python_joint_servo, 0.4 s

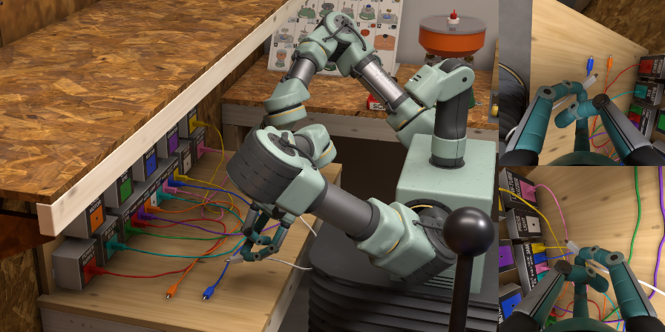R joints 132 17 -112 117 -119 112 96, 464 -128 83, 44 -39 -81, -61 54 -59, 13, tips 0 29 102, 7 0 143, -8 1 144. L joints 134 34 -105 143 -122 123 101, 366 226 75, 43 40 -81, 59 55 59, 13, tips 0 -28 100, 7 -3 143, -7 -4 143. Torso joints 47. Base. Camera -33 1433 846, 28 -86 -42, -95 -30 -1
right.servo_j([2.311, 0.296, -1.949, 2.046, -2.081, 1.947, 1.669])
right.gripper.move(0.013)
right.move_thumb(0.000, 0.029, 0.102)
right.move_index(0.007, 0.000, 0.143)
right.move_middle(-0.008, 0.001, 0.144)
left.servo_j([2.339, 0.598, -1.826, 2.495, -2.137, 2.150, 1.760])
left.gripper.move(0.013)
left.move_thumb(0.000, -0.028, 0.100)
left.move_index(0.007, -0.003, 0.143)
left.move_middle(-0.007, -0.004, 0.143)
torso.move(0.047)
base.move(0.000, 0.000, 0.000)

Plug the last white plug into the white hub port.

right.servo_j([2.166, 0.206, -1.921, 1.802, -2.169, 1.645, 1.320])
right.gripper.move(0.000)
right.move_thumb(0.000, 0.028, 0.102)
right.move_index(-0.001, -0.001, 0.139)
right.move_middle(-0.001, 0.000, 0.141)
left.servo_j([2.330, 0.726, -1.812, 2.491, -2.200, 1.916, 1.399])
left.gripper.move(0.000)
left.move_index(-0.003, -0.001, 0.137)
left.move_middle(0.002, -0.002, 0.138)
